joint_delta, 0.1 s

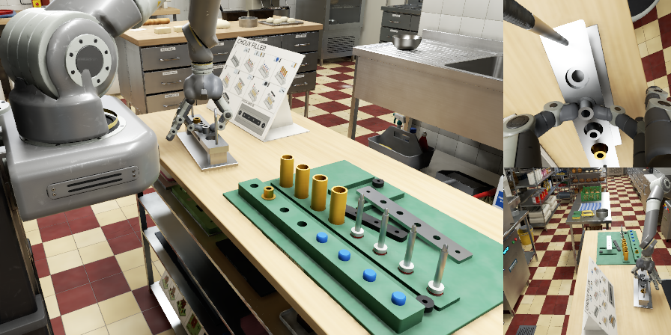R joints -25 58 35 87 -56 56 -94, 475 458 913, 1 0 -100, -90 44 -1, 18, tips 0 -24 158, 30 103 173, 0 17 160, -30 98 176. Torso joints 868. Base. Camera -19 -650 1375, 46 78 -44, 86 -51 0

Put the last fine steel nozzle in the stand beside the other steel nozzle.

R502495502503500502493504t500497499i500500500m500503499r500500500 B500500500
